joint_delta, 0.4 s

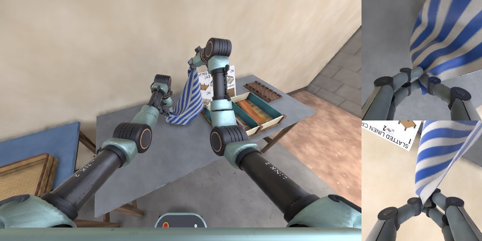R joints 59 -14 74 2 -75 -132, 793 -66 464, 82 28 -50, -52 72 -46, 0, tips 0 3 141, 12 3 147, -12 -5 143. L joints 61 -15 37 -10 -95 75, 683 93 184, 7 3 -100, -45 -89 -6, 0, tips 0 5 143, 12 -6 145, -12 -6 145. Torso joints 752. Base. Head 0 48. Camera 132 0 733, 67 0 -74, 0 -100 0

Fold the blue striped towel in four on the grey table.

R494500503499502498500t500519486i500475485m500485491 L497500496500507500500t500477486i500517490m500519490 T547 B500500500
